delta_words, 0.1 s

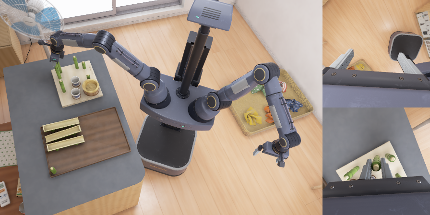R -494 1332 1040, -31 95 0, -1 0 100, 21. L 687 1234 461, 0 100 0, -96 0 28, 110. Camera 1509, 10 86 50, 99 -12 0

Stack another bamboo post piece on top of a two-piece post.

R left 1 down 5 close 21 L right 0 tipaway 0
